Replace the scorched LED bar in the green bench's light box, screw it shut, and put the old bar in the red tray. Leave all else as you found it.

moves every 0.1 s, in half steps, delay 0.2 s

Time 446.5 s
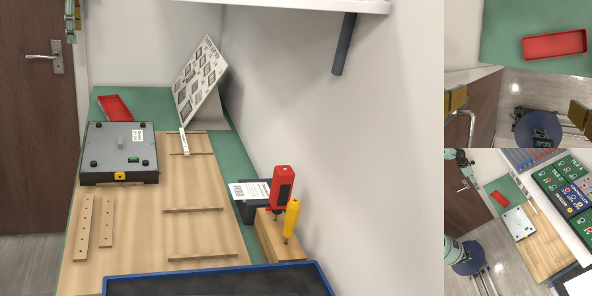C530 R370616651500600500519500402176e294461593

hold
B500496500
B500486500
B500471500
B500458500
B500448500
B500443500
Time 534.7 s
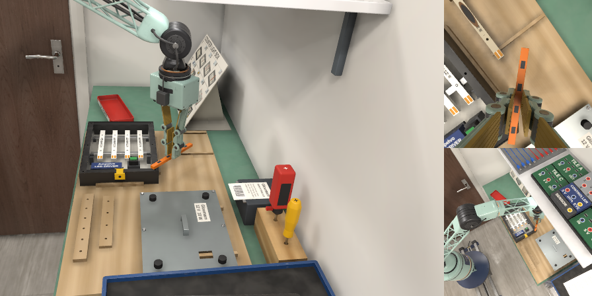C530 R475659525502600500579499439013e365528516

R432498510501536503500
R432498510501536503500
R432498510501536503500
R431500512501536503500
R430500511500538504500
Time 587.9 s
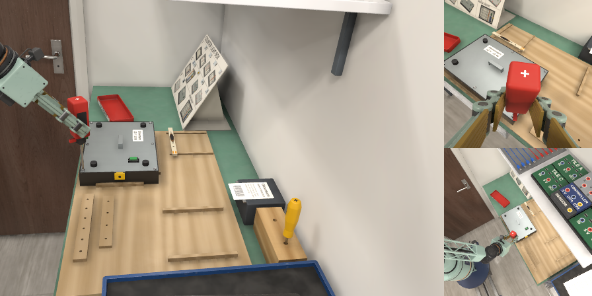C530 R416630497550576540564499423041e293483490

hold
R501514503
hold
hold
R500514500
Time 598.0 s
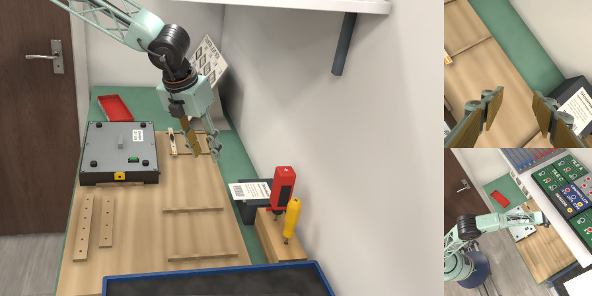C530 R501649513529594519586483452057e366528502

R454516593485464514500
R454516593485462514500
R452516592485462514500
R453516591485464514500
R453516591485464514500
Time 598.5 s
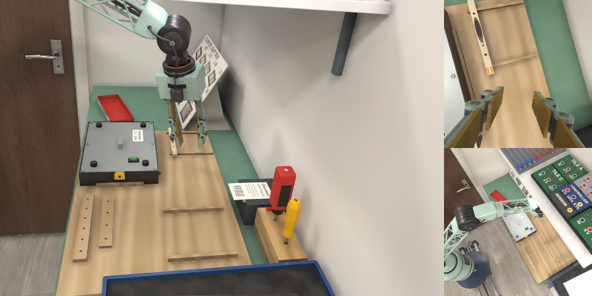C530 R489653536514598512598488485057e366529517

R455518592485464514500
R455520596486468513500
R458524598489472512500
R468530588493482508500
R481532570
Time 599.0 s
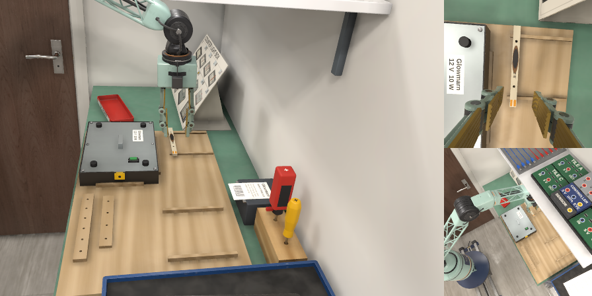C530 R477658561502600501599498515057e367533535

R491520541
R498506515502500501500
hold
hold
R501524498502500501472
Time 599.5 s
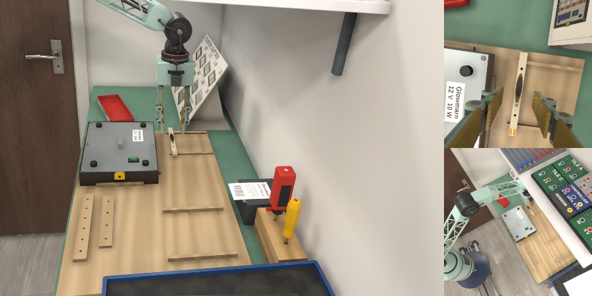C530 R474662570500600500598500519057e368536541

R501546498
R503550499
R500532500
R500512500
hold
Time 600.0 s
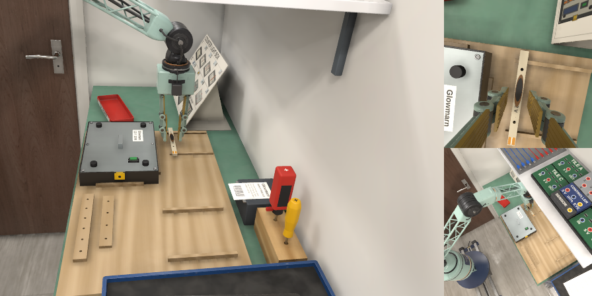C530 R474670570499600500598501519030e370539541

hold
hold
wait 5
R498500499500502500470
hold
hold
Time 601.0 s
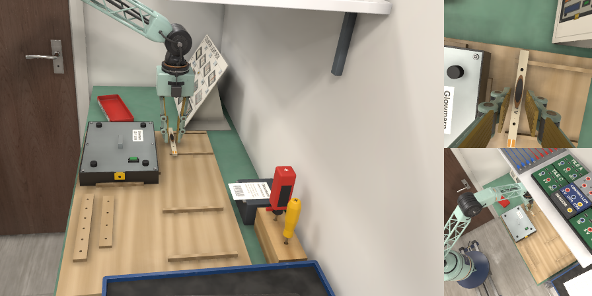C530 R474671570500600500598500519029e370539541

hold
hold
hold
R500484500
R500460500
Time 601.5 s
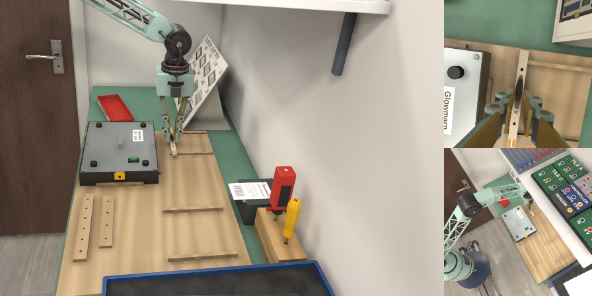C530 R474671570500600500598500518015e370539541

R495434502
R488420505
R464432514499498502500
R432460530
R412488549499496502500
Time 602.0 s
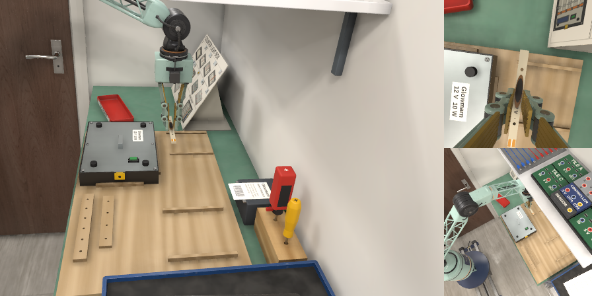C530 R471656571500600501598500518015e364531540

R411498564499492502500
R419498574499488502500
R423500578500488504500
R424500581500488504500
R426500582500488504500
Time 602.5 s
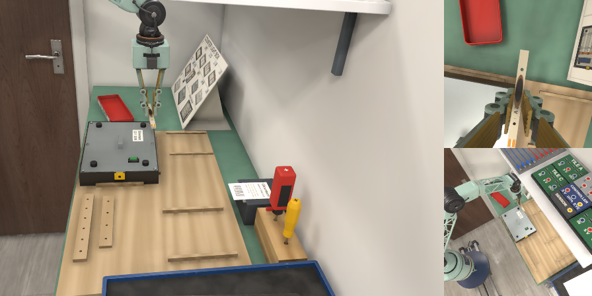C530 R449654588501600500597499526015e349519548

R426498582501486503500
R425500579502486504500
R425500579502488504500
R425500579502488504500
R427504580501488503500
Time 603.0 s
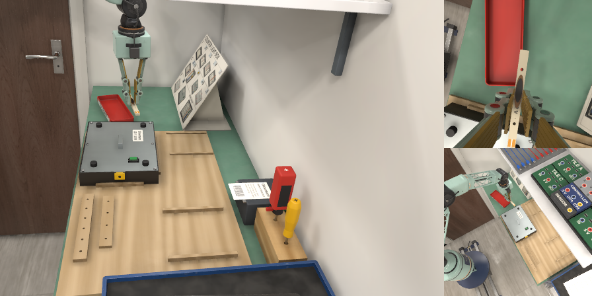C530 R429654609500600499593500537015e338514559

R428512579501490503500
R436522572501492503500
R451534557
R472530537
R488516516
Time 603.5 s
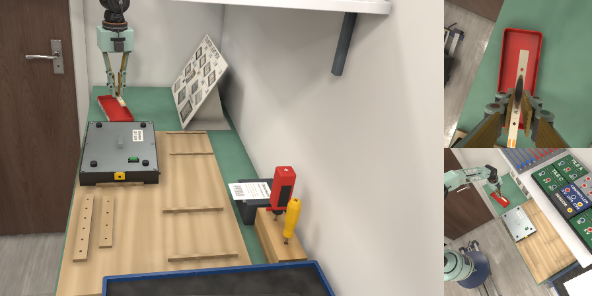C530 R412658628500600498590501544015e330514569

hold
hold
hold
R502538501502502501500
R502574501
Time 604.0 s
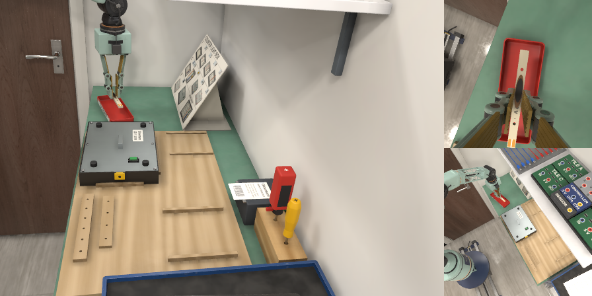C530 R411660630499600500590501544015e331514570

R503582502
R500552500
R500522500
hold
hold
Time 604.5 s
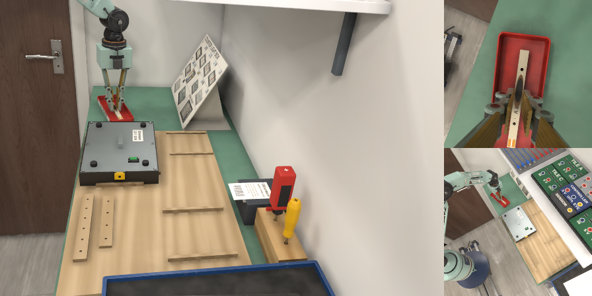C530 R411675630499600500590501543015e336520574

hold
R500504500499500502514
hold
hold
hold
hold
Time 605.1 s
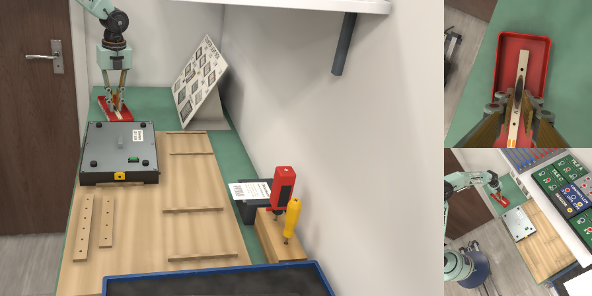C530 R411675630498600500590502543027e336520574

hold
R500486500
R500456500
R498424496
R495402493
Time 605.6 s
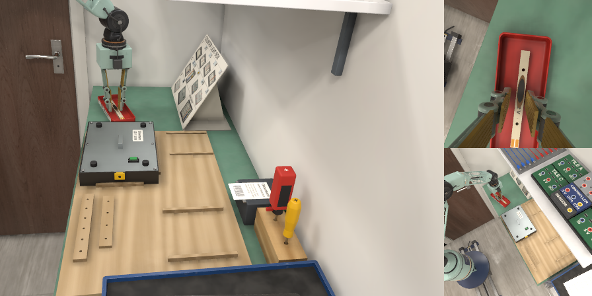C530 R411671630498600500590502543029e335519573

R488398481
R479400468
R475412463
R476430466
R483454477497500501500
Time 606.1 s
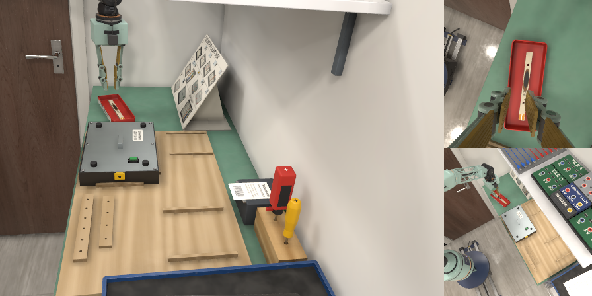C530 R407646624499600501590500543029e323506563

R493480489
hold
hold
hold
hold
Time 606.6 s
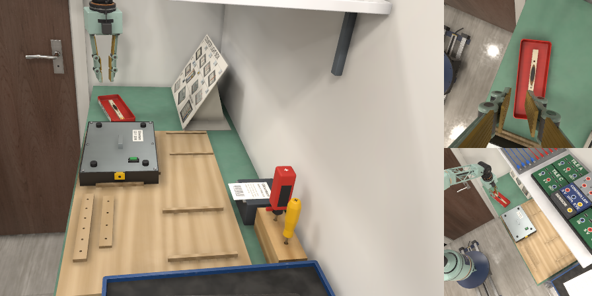C530 R405640622499600500590501543029e320503560

hold
hold
hold
hold
hold
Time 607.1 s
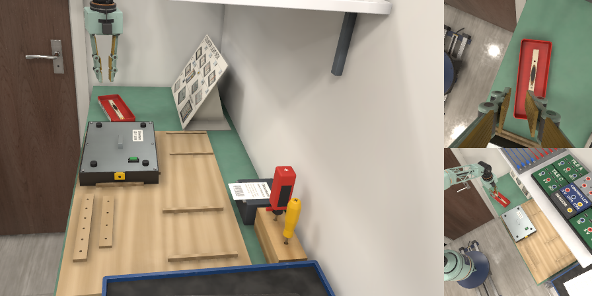C530 R405640622499600500590501543029e320503560

hold
hold
hold
hold
hold
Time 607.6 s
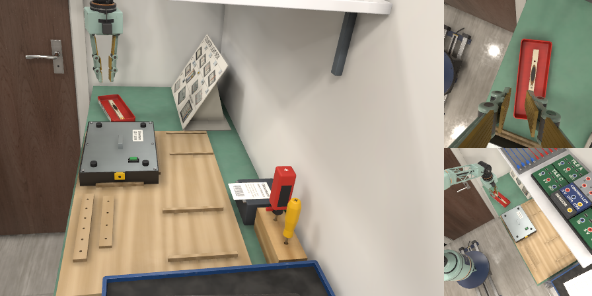C530 R405640622499600500590501543029e320503560

done
